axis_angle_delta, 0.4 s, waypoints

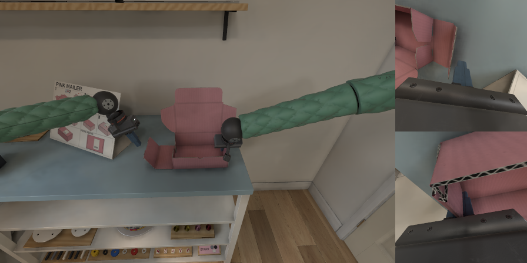R 764 -146 30, 50 0 -87, -1 100 0, 8. L 745 238 88, 0 -39 -92, 0 92 -39, 0. Base. Head -2 35. Camera 150 -1 569, 81 -3 -58, -3 -100 0

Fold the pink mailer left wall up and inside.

right position: 0.1 -0.1 -0.1; rotation: 1.00 0.09 -0.04 0.2; gripper: 0.4
left position: 0.1 -2.7 -5.4; rotation: -0.97 0.06 0.24 2.1; gripper: 0.0
base: 0.0 0.0 0.0
